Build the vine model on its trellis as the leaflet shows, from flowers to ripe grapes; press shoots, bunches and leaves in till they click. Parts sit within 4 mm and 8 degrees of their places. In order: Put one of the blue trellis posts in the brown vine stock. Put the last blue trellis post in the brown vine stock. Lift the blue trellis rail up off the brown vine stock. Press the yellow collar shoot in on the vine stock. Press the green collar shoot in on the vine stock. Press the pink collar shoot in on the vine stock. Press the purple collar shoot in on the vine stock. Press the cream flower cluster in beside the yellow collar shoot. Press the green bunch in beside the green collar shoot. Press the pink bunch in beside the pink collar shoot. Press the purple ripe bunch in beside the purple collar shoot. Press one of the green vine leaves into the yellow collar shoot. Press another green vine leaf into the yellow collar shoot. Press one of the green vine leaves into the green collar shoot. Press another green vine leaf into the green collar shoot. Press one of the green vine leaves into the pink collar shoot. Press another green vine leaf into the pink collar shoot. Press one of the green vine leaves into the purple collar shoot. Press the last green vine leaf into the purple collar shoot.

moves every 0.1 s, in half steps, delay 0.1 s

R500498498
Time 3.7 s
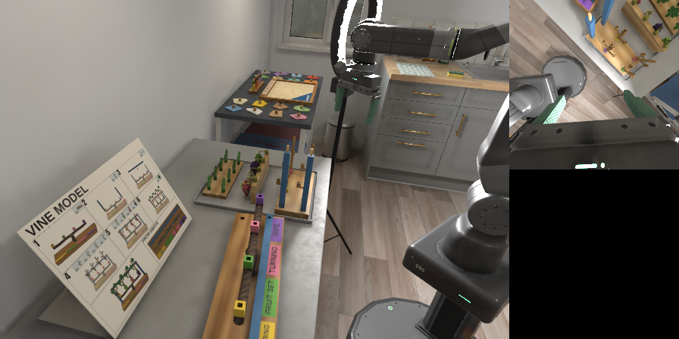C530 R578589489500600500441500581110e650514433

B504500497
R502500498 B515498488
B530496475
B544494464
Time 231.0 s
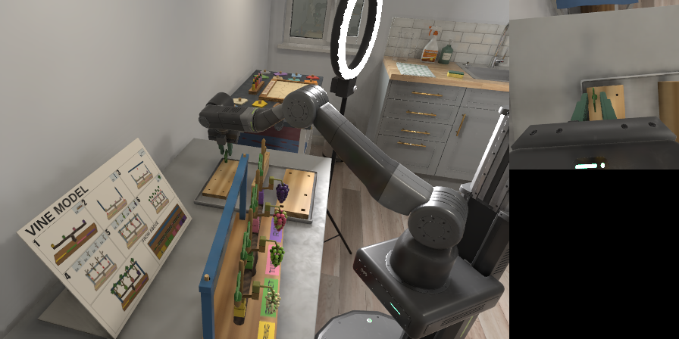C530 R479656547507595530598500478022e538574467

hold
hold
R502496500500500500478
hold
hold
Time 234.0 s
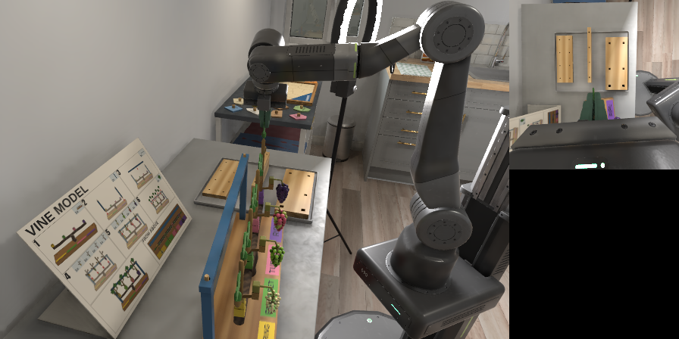C530 R514588468504595531599500486002e598516416

R530450420
R514470439500498498500
R490500463
R469524483
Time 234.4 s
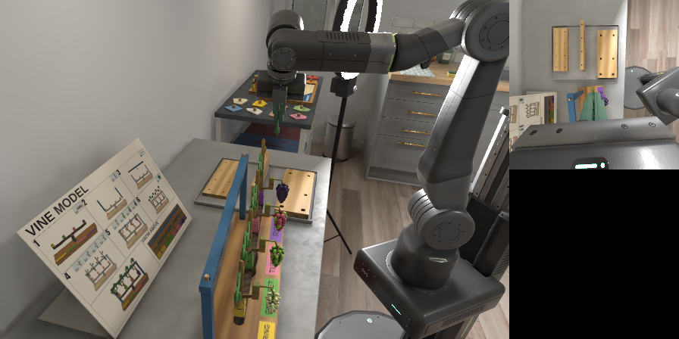C530 R519579452503595531599501488002e605514413

R465532496
R476524500
R490510500
hold
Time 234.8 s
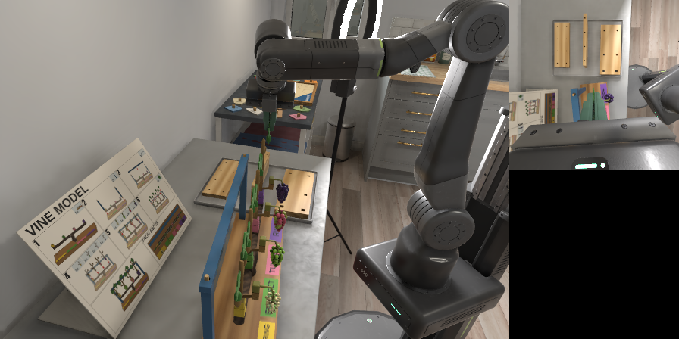C530 R513585451504595531599500488002e600515414

hold
R494502501
R488504500
R490506500
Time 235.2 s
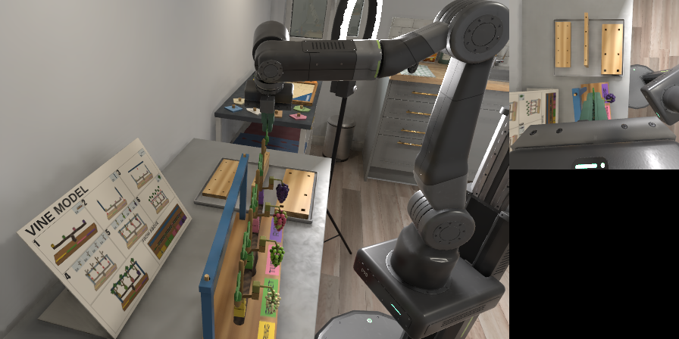C530 R511586452504595531599500488002e598516414

hold
R504504499
R504504499
R502506500
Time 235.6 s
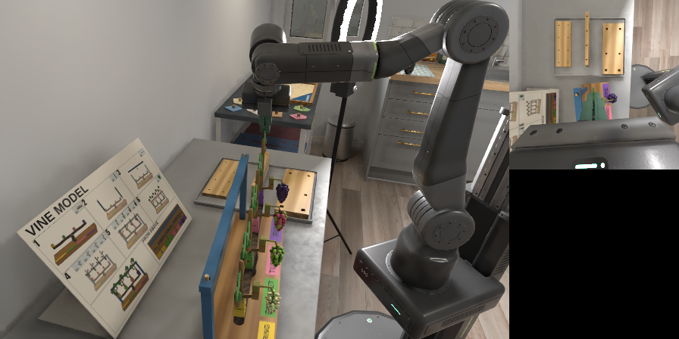C530 R511587452504595531599500488002e597516414

R500508500
hold
hold
hold
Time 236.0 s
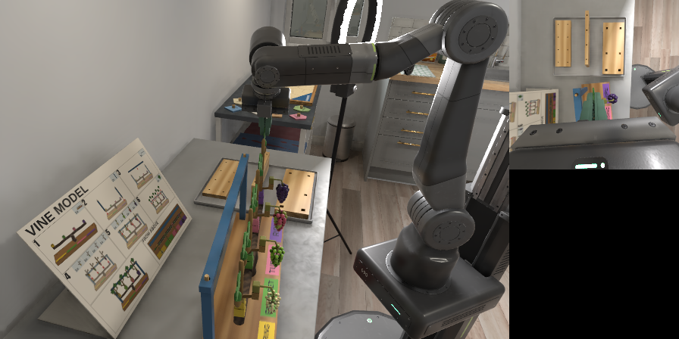C530 R511588452504595531599500488002e597516414

hold
hold
R502500500
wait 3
R502508500
R502516500
R500512500
hold
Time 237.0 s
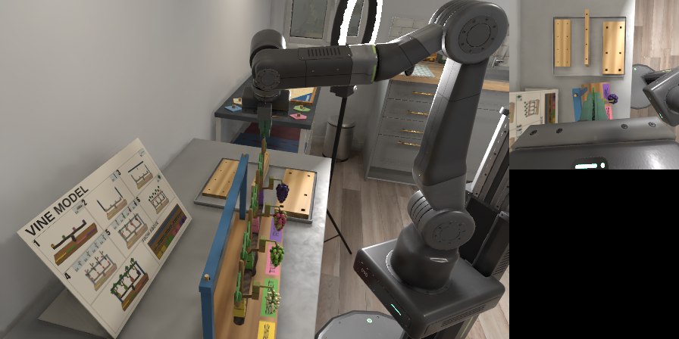C530 R511589452504595531599500488002e597516414

hold
R500504500
R500500500
R500498500
hold
hold
R500502500
R500504500500500500520
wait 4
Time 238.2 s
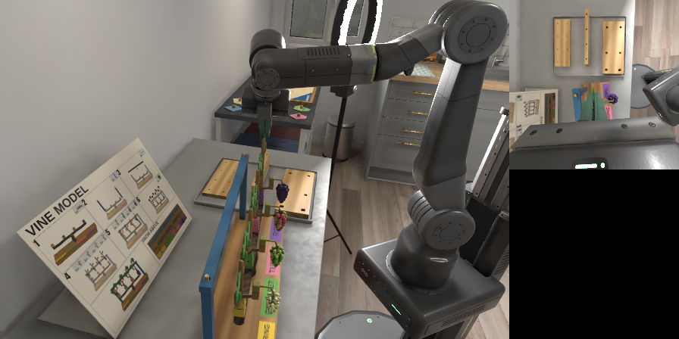C530 R511589452504595531599500488003e596516414

R502500500
hold
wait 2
R502484500
R502464500
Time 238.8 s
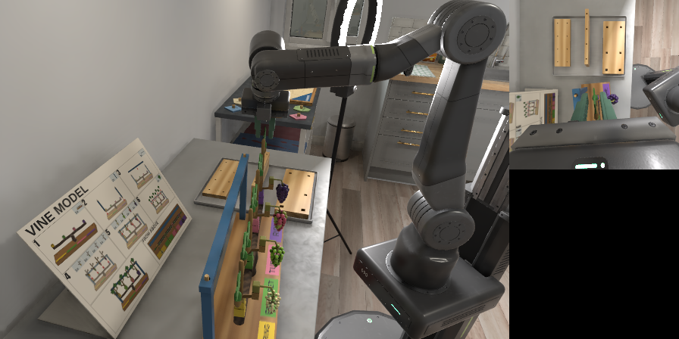C530 R511590452504595531599500488022e596516414

R504440497500496500500
R505426493498490498500
R508436487495476495500
R511458480491462493500
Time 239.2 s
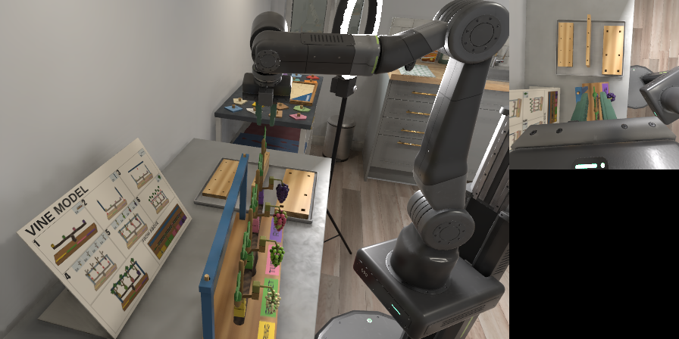C530 R511577451503595530600499493022e599515414

R516472473489450492500
R519478469488444490500
R517480467490440491500
R517482467490440491500
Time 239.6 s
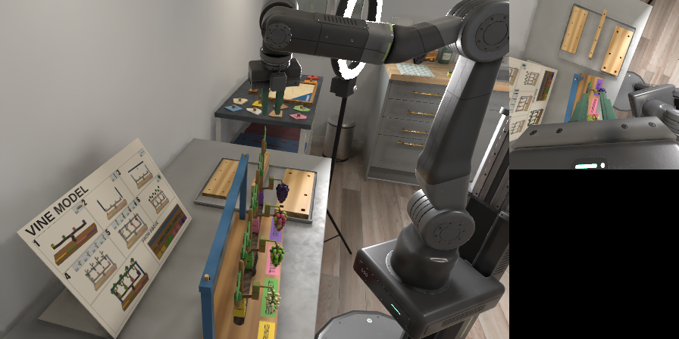C530 R514572446500597523597494525022e604515413

R519482467489440494500
R517480469489438496500
R517480469489438498500
R517482467491438497538
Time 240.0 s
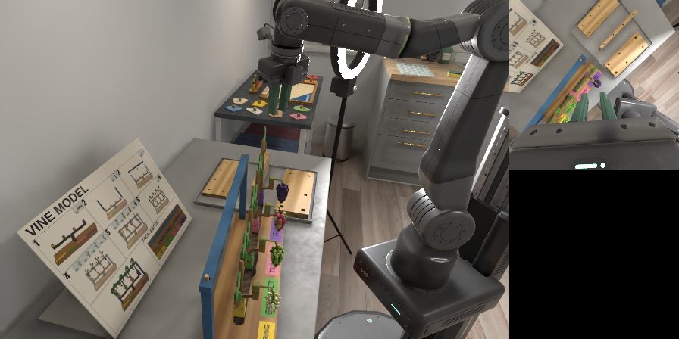C530 R517568439496599515575493566022e610514413

R517480467494438499500
R517480469494440499500
R516482471494446501500
R512486476494454501500
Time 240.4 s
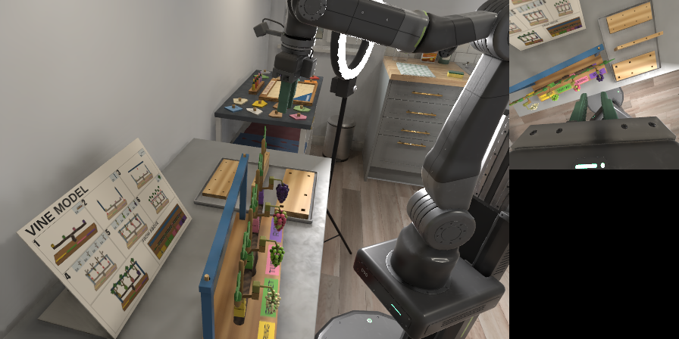C530 R521563432491599506534497594047e617514413

R509490482496466501500
R506494489498478500500
hold
R502498498
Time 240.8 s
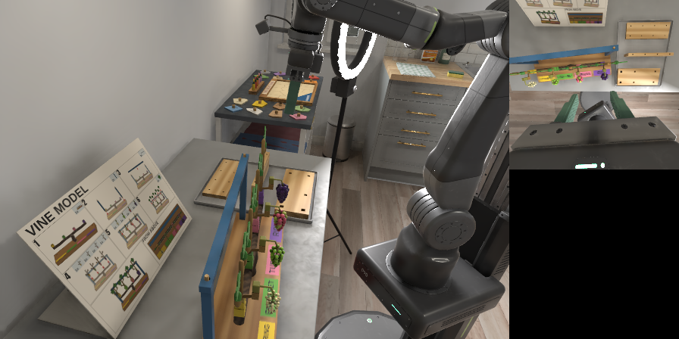C530 R523561429490599501512500599060e619514413

hold
hold
hold
hold
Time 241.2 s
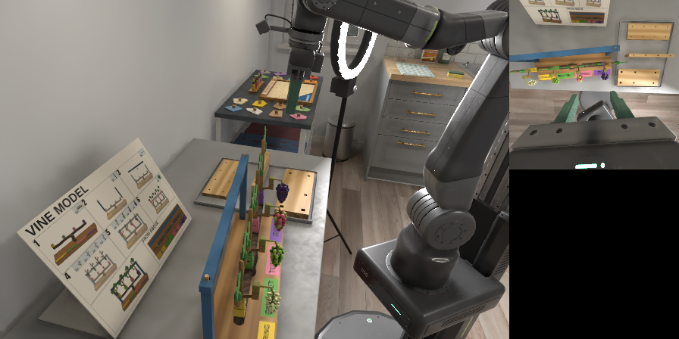C530 R523561428490599501512500599060e619514413

hold
hold
hold
hold
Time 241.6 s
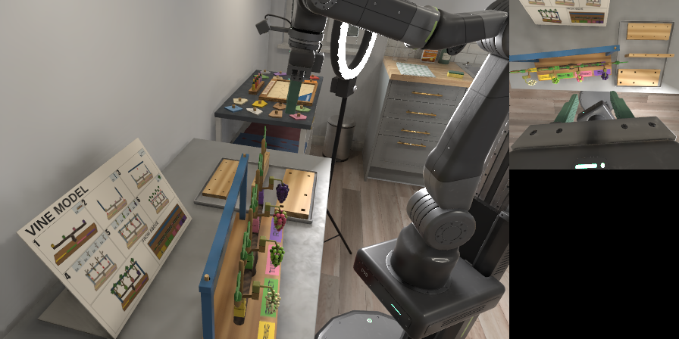C530 R523561428490599501512500599060e619514413

done
